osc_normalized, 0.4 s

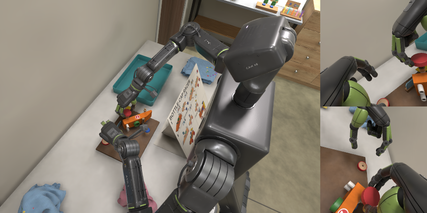R 446 -67 138, 0 0 -100, 50 87 0, 34, tips 14 22 124, 23 70 125, 6 72 125, -10 43 56, -22 42 51. L 447 62 140, 27 -34 -90, -91 23 -35, 54, tips 15 -12 125, 24 -81 126, 6 -81 125, -10 -40 66, -22 -39 59. Base. Camera 132 454 963, 17 -60 -78, -91 -40 11

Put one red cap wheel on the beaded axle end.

[0.000, 0.000, 0.000, 0.000, 0.000, 0.000, 0.61, 0.000, 0.000, 0.000, 0.000, 0.000, 0.000, 0.000, 0.000, 0.000, 0.000, 0.000, 0.000, 0.000, 0.000, 0.000, -0.012, 0.038, -0.067, 0.310, -0.180, 0.011, -0.14, 0.000, 0.000, 0.000, 0.000, 0.000, 0.000, 0.000, 0.000, 0.000, 0.000, 0.000, 0.000, 0.000, 0.000, 0.000, 0.000, 0.000, 0.000]
